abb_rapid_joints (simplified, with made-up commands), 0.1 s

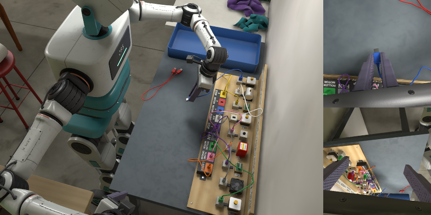R joints 126 102 -113 96 117 -93 -71, 355 -459 221, 19 54 -82, -94 34 0, 128. L joints 79 26 -78 91 95 -101 76, 414 84 134, -27 -6 -96, -18 98 -1, 15. Torso joints 397. Base. Camera 485 -725 1124, -15 58 -80, 97 26 1
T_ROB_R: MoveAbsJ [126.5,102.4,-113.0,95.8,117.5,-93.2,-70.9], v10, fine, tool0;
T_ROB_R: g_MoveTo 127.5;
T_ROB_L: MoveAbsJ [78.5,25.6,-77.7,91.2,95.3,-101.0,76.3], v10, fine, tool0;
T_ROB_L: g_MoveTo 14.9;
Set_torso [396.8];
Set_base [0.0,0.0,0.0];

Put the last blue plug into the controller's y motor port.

T_ROB_R: MoveAbsJ [126.4,102.4,-113.0,95.8,117.5,-93.1,-71.0], v10, fine, tool0;
T_ROB_R: g_MoveTo 128.0;
T_ROB_L: MoveAbsJ [82.8,26.0,-78.9,97.4,87.4,-99.6,59.7], v300, fine, tool0;
T_ROB_L: g_MoveTo 0.0;
Set_base [-0.1,0.0,0.0];
